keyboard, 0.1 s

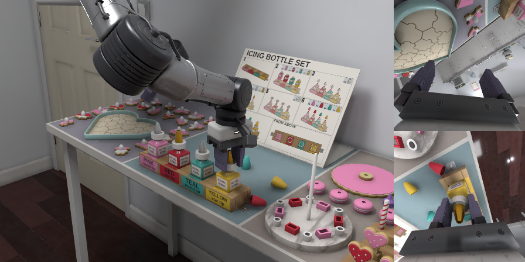R 79 462 937, 0 100 0, -85 0 -52, 35. L -164 430 1389, -53 64 -56, 14 -59 -80, 94. Base. Camera 570, 0 38 93, 100 0 0

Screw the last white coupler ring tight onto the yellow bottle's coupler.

R> e1 x5
